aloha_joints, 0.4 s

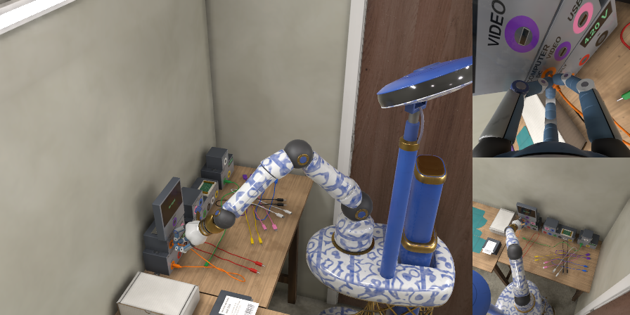R joints -20 35 10 97 92 -29 108, 688 200 973, 77 -9 -64, -63 9 -77, 2, tips 0 -4 144, 10 5 145, -10 4 145. Torso joints 508. Base. Camera 140 1453 2189, 20 -82 -54, -98 -21 -4
[-0.346, 0.619, 0.168, 1.689, 1.597, -0.515, 1.885, 0.01, 0.000, -0.004, 0.144, 0.010, 0.005, 0.145, -0.010, 0.004, 0.145, 0.508, 0.000, 0.000, 0.000]

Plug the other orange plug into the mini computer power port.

[-0.352, 0.623, 0.170, 1.684, 1.601, -0.522, 1.884, 0.05, 0.000, -0.002, 0.143, -0.015, -0.001, 0.129, 0.015, -0.002, 0.129, 0.507, 0.000, 0.000, 0.000]
